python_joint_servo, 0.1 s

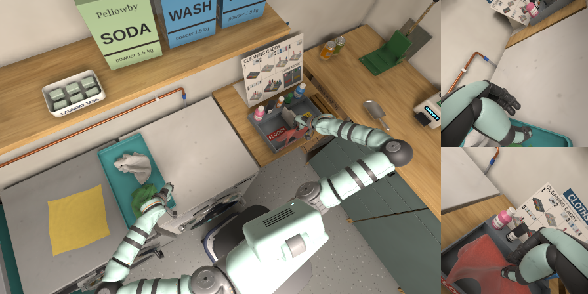R joints 39 131 -70 123 102 -16 22, 329 -512 189, 0 0 -100, 100 -9 0, 0, tips 12 29 105, 18 40 105, 4 40 106. L joints 62 75 -65 124 83 -54 37, 430 174 142, 0 0 -100, -69 72 0, 30, tips 13 -18 105, 18 -61 105, 3 -61 105. Torso joints 302. Base. Camera 143 163 1234, 28 -27 -92, -60 -80 4
right.servo_j([0.680, 2.285, -1.224, 2.139, 1.780, -0.284, 0.385])
right.gripper.move(0.000)
right.move_thumb(0.012, 0.029, 0.105)
right.move_index(0.018, 0.040, 0.105)
right.move_middle(0.004, 0.040, 0.106)
left.servo_j([1.080, 1.313, -1.141, 2.163, 1.448, -0.936, 0.646])
left.gripper.move(0.030)
left.move_thumb(0.013, -0.018, 0.105)
left.move_index(0.018, -0.061, 0.105)
left.move_middle(0.003, -0.061, 0.105)
torso.move(0.302)
base.move(0.000, 0.000, 0.000)

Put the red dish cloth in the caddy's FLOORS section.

right.servo_j([0.657, 2.264, -1.210, 2.129, 1.728, -0.275, 0.431])
right.move_thumb(0.013, 0.042, 0.101)
right.move_index(0.017, 0.033, 0.101)
right.move_middle(0.004, 0.035, 0.103)
left.servo_j([1.080, 1.312, -1.142, 2.162, 1.448, -0.936, 0.645])
left.move_index(0.017, -0.061, 0.106)
left.move_middle(0.003, -0.060, 0.105)
